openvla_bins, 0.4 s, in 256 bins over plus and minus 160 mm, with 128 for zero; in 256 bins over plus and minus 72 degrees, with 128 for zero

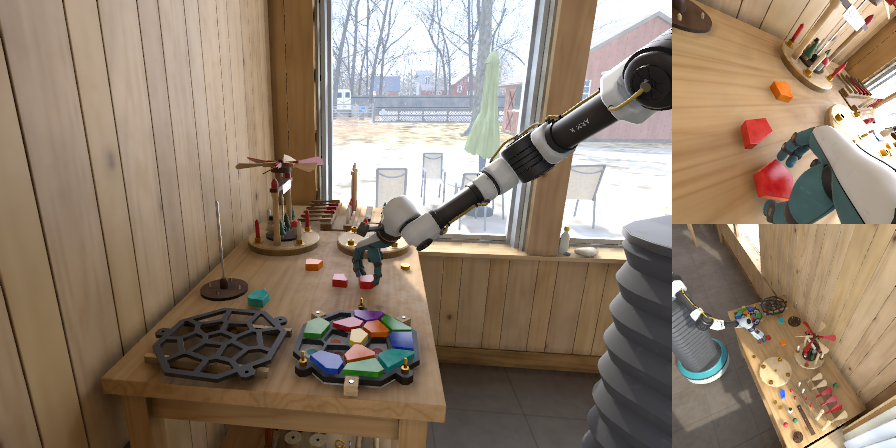R 87 140 1133, 0 96 29, -55 -24 80, 50, tips 15 13 125, 24 78 126, 6 78 125, -10 41 66, -21 39 59. Base. Camera 489, 0 -96 -29

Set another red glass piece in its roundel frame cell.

128 128 128 128 128 128 96 128 132 128 128 123 128 128 123 128 128 128 128 128 128 128 128 128 128
